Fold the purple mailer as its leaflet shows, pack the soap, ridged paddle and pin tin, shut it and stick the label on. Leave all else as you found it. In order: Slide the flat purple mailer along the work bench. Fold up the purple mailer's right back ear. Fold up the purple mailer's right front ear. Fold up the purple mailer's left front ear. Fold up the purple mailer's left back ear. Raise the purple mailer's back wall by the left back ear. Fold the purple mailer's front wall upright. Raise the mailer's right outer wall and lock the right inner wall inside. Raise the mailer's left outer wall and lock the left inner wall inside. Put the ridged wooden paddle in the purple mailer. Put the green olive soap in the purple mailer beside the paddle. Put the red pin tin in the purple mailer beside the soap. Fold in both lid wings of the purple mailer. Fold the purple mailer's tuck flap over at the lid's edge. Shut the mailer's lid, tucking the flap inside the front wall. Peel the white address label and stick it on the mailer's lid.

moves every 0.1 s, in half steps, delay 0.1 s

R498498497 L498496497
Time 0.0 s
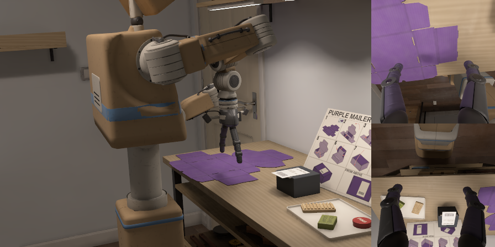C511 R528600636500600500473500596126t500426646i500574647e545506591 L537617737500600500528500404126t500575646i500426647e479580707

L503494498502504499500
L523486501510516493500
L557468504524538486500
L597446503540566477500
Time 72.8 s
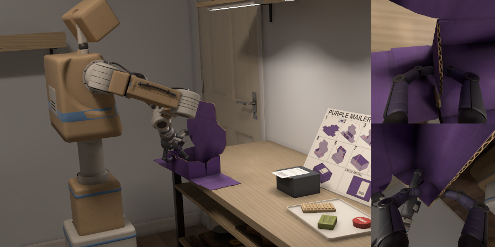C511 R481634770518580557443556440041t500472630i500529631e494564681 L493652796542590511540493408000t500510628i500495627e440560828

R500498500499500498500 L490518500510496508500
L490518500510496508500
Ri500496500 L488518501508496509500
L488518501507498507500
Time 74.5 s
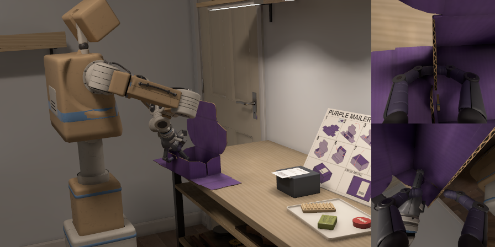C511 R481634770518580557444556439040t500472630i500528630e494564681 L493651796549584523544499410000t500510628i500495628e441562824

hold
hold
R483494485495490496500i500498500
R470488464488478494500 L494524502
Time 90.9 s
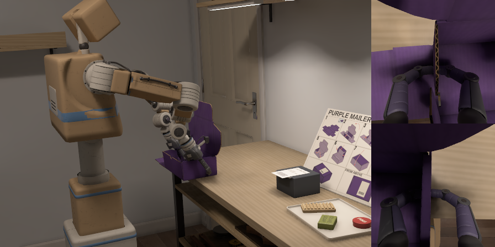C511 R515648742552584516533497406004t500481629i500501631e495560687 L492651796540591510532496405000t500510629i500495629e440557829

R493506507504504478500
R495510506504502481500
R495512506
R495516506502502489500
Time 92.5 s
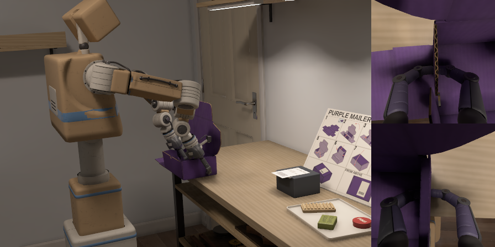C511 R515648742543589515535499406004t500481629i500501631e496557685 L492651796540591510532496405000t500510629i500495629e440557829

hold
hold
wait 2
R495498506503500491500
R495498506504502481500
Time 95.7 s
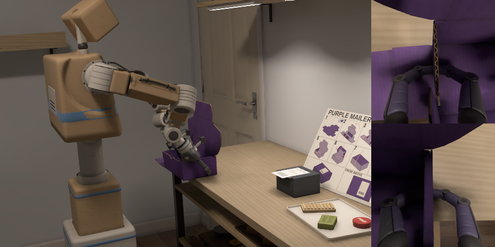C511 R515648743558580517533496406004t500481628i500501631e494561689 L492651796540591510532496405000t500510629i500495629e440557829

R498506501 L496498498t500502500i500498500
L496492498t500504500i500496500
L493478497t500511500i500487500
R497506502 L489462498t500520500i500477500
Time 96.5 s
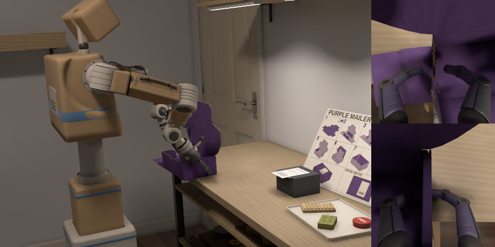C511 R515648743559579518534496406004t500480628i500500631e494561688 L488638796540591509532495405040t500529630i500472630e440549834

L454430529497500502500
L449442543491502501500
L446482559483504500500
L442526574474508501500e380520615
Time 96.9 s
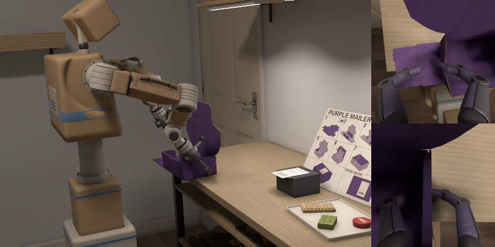C511 R515648743559579518534496406004t500480628i500500631e494560688 L478627804541591502530489405040t500528630i500472631e430542848

L441552583467510501500
L443556583466510500500
L448556583469508497500
L449558581475508495500
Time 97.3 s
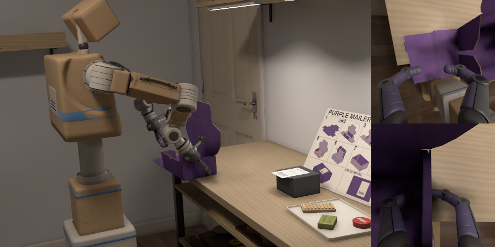C511 R515648743559579518534496406004t500480628i500501631e494560688 L466639821540589479525468409040t500528630i500472631e401549866

L452560577483506497500
L454560574490502500500
L462550561
L472536544
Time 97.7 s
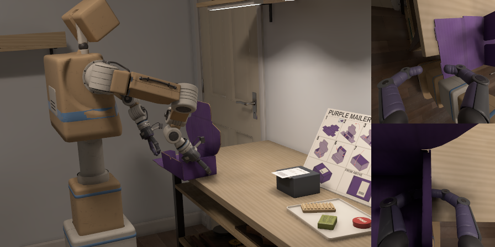C511 R515648743559579518534496406004t500480628i500501631e494560688 L457651836540587470522460411040t500528630i500472631e389553869

L483520524
hold
hold
L501496497
hold
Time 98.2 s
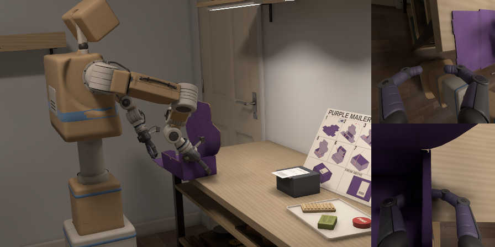C511 R515648743559579518534496406004t500480628i500501631e494560688 L455654839540587471522460411040t500528630i500472631e387554869

hold
L501498497
hold
L502498499
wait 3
L497522495
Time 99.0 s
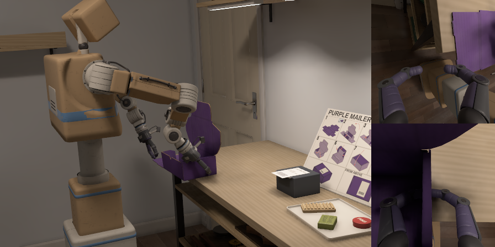C511 R515648743559579518534496406004t500480628i500501631e494560688 L456654840540587471522460411040t500528630i500472631e388554869

L495550493500498500500
L494570492500496500500
L498570490502496499500
L509550472502496499500
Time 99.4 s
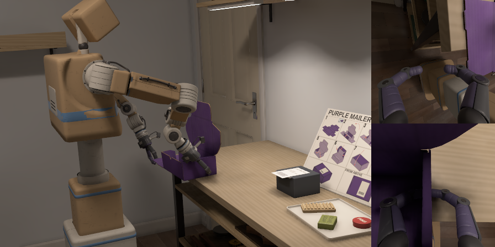C511 R515648743559579518534496406004t500480628i500501631e494560688 L455665839540587471524460412040t500528630i500472631e392562865

L521520454
L528496446e532508487
L526478450
L517458469
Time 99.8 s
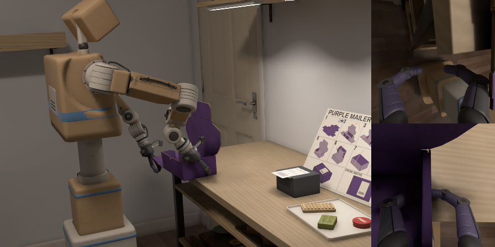C511 R515648743559579519534496406004t500480628i500500631e494560688 L460669830541587472525460412040t500528630i500472631e397565863

L508440487
L503434493
L506434491
L511436485t500501500
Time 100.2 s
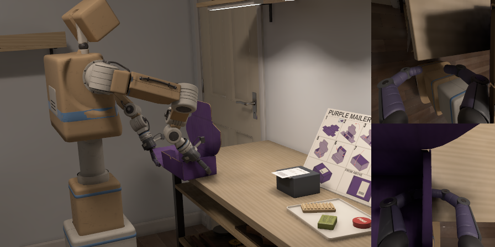C511 R515648743559579519534496406004t500480628i500500631e494560688 L462658827541587472525460412040t500528630i500472631e395558866

L515436483
L520440476
L527444472
L532450468499500498500
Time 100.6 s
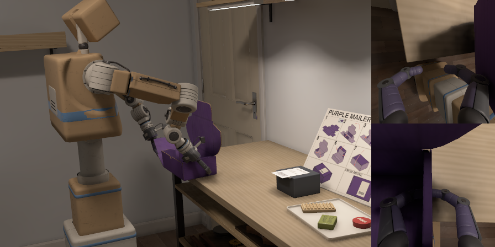C511 R515648743559579519535497406004t500480628i500500631e494560688 L465645823541587472525460412040t500529630i500472631e397553867

L534452464
L534454464502500499500
L534456462502500499500
L536464458499502496500e543486485
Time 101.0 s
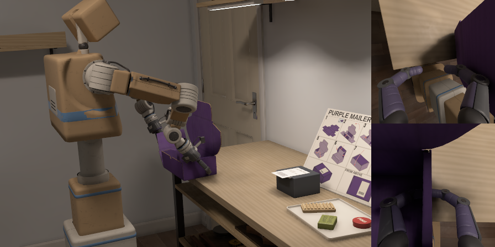C511 R515648743559579519534497406004t500480628i500500631e494560688 L473636816542586472524460412040t500529630i500472631e404550865

L539472454
L538478449497502495500
L538482449497502495500
L538488449495502493500
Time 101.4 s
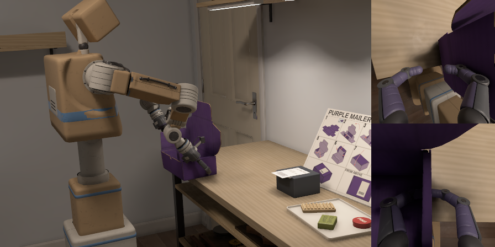C511 R515648743559579518534496406004t500480628i500500631e494560688 L481631807545584470522458412040t500529630i500472631e413549861

L541494450494502492500
L540506453491504487500
L538518457494504485500
L529526465505500489500
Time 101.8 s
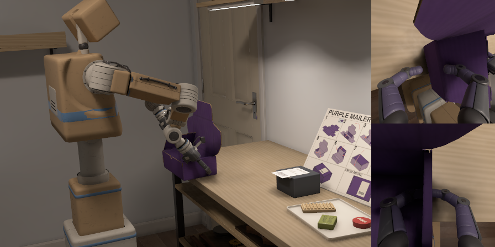C511 R515648743559579518534496406004t500480628i500501631e494561688 L489631797550579465516452414039t500528629i500472631e418554857

L521530474518494495500
L511530480527488501500
L500526486531486506500t500502503
L496522491530484508500
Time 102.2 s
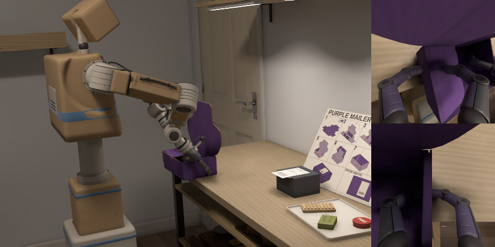C511 R515648743559579518534496406004t500480628i500500631e494561688 L494636792553582477519462409040t500529629i500472631e427557848

L495524493530484511500
L499526496530484511500
L502526499530486511500
L503528501530486511500t500499500
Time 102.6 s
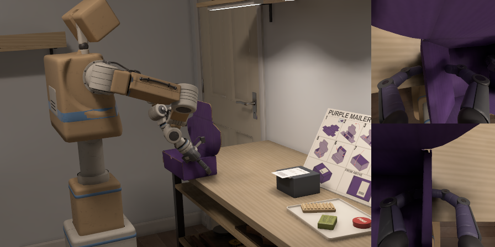C511 R515648743559579518534496406004t500480628i500500631e494561688 L493642792548588500531483407042t500530631i500472631e437558834

L501526502526486509500t500498500
L500516500516490506500
Lt500498500
hold
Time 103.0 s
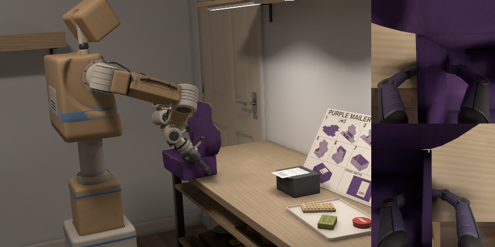C511 R515648743559579518534496406004t500480628i500500631e494561688 L494646792542589516539498408041t500529631i500472631e442560824

Lt500498499
Li500505500
L498498504502500499500t500499499
L500500507i500505500
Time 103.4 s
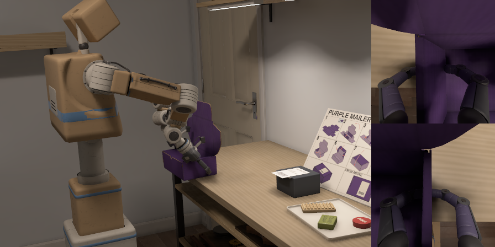C511 R515648743559579518534496406004t500480628i500500631e494561688 L494647792543589517539499408038t500529631i500474631e442560824

L501502512503502498500t500496498i500504498
L501504512502502496500t500489496i500511494
L502502510502502496500t500485494i500518490
L501502512t500486494i500517490
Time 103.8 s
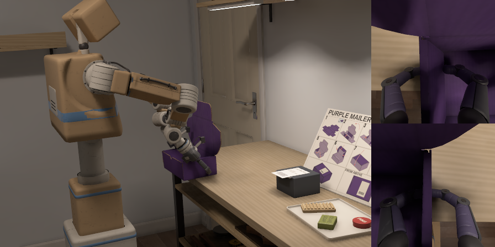C511 R515648743559579518534496406004t500480628i500500631e494561688 L495648794545588518538499407025t500523628i500482627e441560825

L501502512502500496500t500487495i500517492
L502502513t500486495i500516493
L501502512503500498500
Lt500486496i500516493
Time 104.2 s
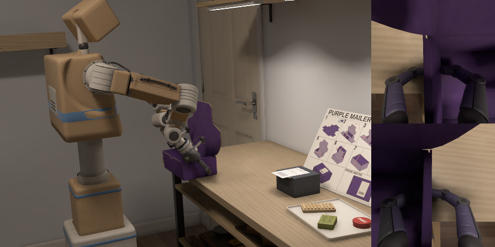C511 R515648743559579518533496406004t500480628i500500631e494561688 L495648796546587518537500407014t500518627i500487626e441560826

Lt500487496i500515493
Li500515493
Lt500490496i500515493
Lt500490496i500515493
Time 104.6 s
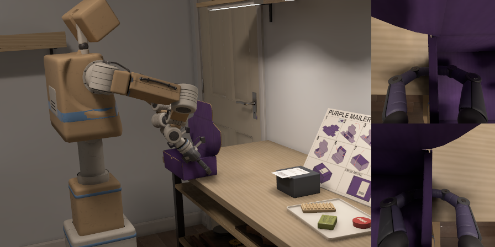C511 R515648743559579517533496406004t500480628i500500631e494561688 L495648797546587519537500407005t500512627i500490626e440560826

Lt500489496i500516493
Lt500489495i500517492
Lt500489494i500518491
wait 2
L501500497503500493500t500490494i500516491
L502502496508500487500t500490495i500515493
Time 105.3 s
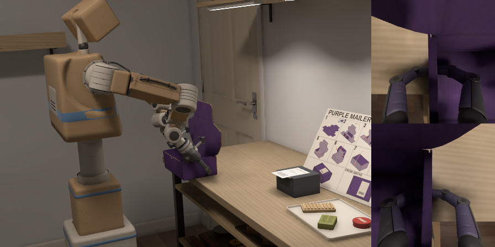C511 R515648742558579517533496406004t500480628i500501631e494561688 L495648797548586520537501407005t500512628i500491628e441561826

L502504496511500485500t500491495i500514493
L499504496511498485500i500513493
L498510497509496484500t500492496i500513493
L498514497508496487500
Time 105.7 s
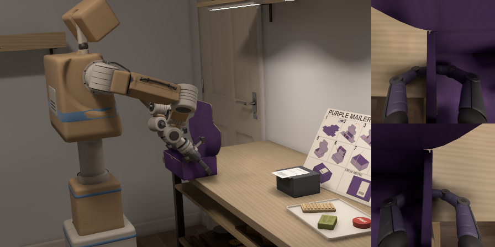C511 R515648742559579517533496406004t500480628i500501631e494561688 L496648797556579527539504408005t500512628i500490628e441563823

L498518497506498491500
L498524497504500492500
Li500512494
L498522497
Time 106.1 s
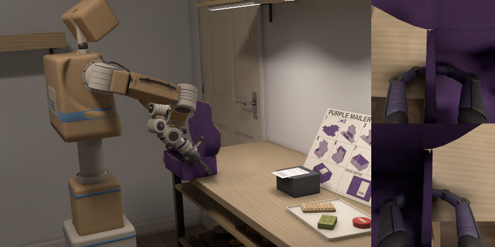C511 R515648742559579517533496406004t500480628i500501631e494561688 L496648797556578527539504408005t500511628i500490628e441563823

hold
hold
R496498501502498496500 L498510497504500492500
R497492499 L501500497504500495500
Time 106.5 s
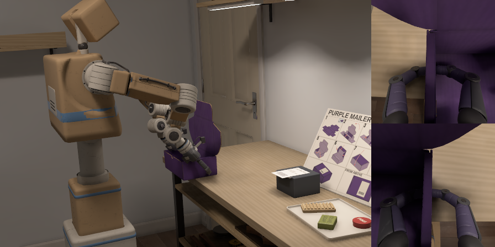C511 R515648742558579517533496406004t500480629i500500631e494561688 L496648797555579527539504408005t500511628i500490628e441563823

R507486495502500496500 L510492493502500496500
R516482491 L522484490502500496500
R532486487502500499500t500510494i500481484 L536486485501500497500
R546492485t500506497i500486490 L548490481t500496497i500508496
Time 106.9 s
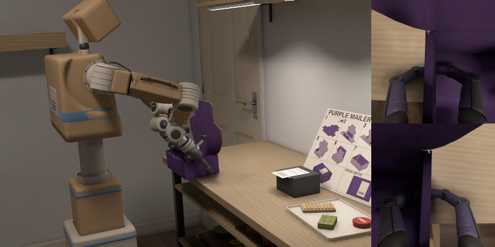C511 R519646741559579517533496406004t500480629i500500631e495558686 L501646795555579527538504408005t500511629i500490628e442562820

R552496484i500486489 L555496481t500498499i500505498
R553496482t500508496i500484487 L555496481
R552494484500500500500t500510494i500482485 L554496480t500497498i500507497
R552496484t500511494i500480484 L554496480t500495497i500509495
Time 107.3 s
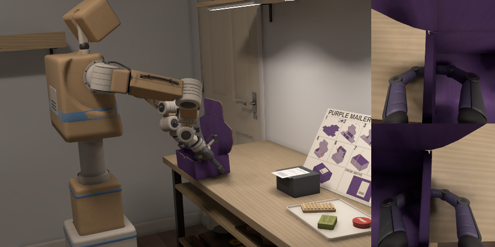C511 R531646737559579517533496406004t500480629i500500631e497555681 L513646792556579527539505408005t500511629i500490629e445561811

R552496484t500512493i500479482 L552496481i500511494
R549498486i500479483 L549498483t500494496i500512493
R532504490 L532504487500502500500t500493495i500513492
R515510497 L515510494
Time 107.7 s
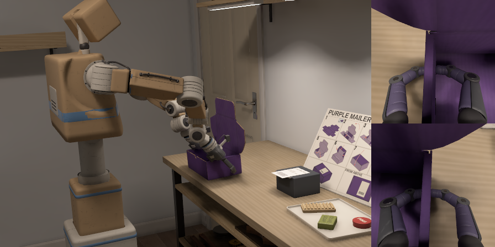C511 R542647734559579517532496405004t500480629i500500631e498554679 L523647789556579527538505408005t500511629i500490629e446562799

Lt500492495i500515492
L496502501
R495498503 Lt500492496
hold
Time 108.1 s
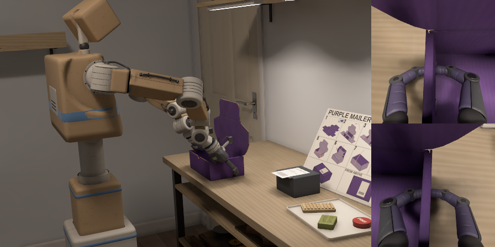C511 R542648734559579517533496406004t500480629i500500631e498554679 L524648788555579527538505408005t500511629i500490629e445563797

L496496501500500500500
hold
hold
R494498502 L496498501
hold
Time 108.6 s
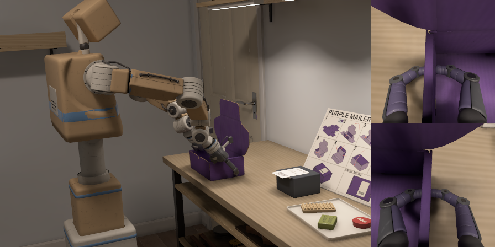C511 R542648734559579517532496405004t500480629i500500631e498554679 L524647788555579527538505407004t500511629i500490629e445563797

L496496501
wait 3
Rt500509495i500484487 Lt500494496i500512493
Rt500503498i500494496 Lt500498499i500504498
Rt500499500i500501500 Lt500501500i500499500
Rt500497500i500503500 Lt500503500i500497500
Rt500495500i500505500 Lt500506500i500495500
Rt500486501i500522499 Lt500518500i500483500
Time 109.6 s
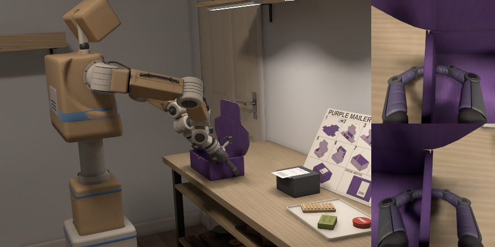C511 R542648734559579517533497406010t500476629i500503631e498554679 L524647788555579527538505407011t500514629i500486630e445563797

Rt500483506i500529499 Lt500515500i500482500
R497498499499502498500t500492502i500522500 Lt500510500i500488500
Rt500503499i500511500 Li500496500
Rt500509497
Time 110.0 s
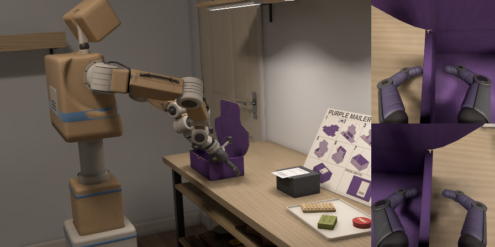C511 R542648734559579517532496405047t500465632i500528631e498554679 L524647788555579527538505408041t500529630i500471630e445563797

Lt500500501
hold
hold
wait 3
R496494501 L494494502
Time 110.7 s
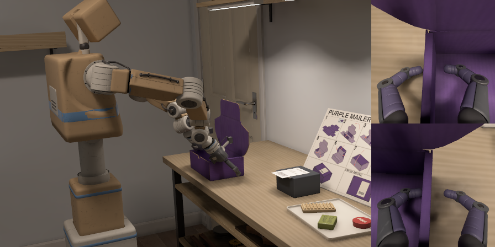C511 R542648734559579517532496405040t500472630i500528631e498554679 L524648788555579527538505408040t500529631i500472630e445563797

R493480500 L493482500501500497500
R492462498 L489466498
R489444495 L484448499
R487432495 L482434498
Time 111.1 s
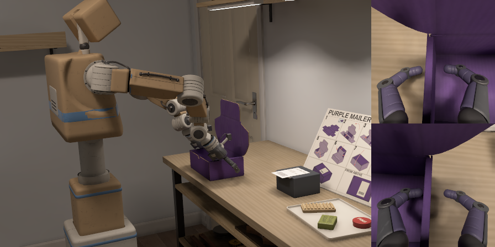C511 R541641733559579517532496405040t500472630i500528631e499550677 L523642788556578527538505407040t500529631i500472630e447559802

R482424491500500500500 L477426499
R480422489 L474422498
R482430488 L477428499
R484448491 L481446501
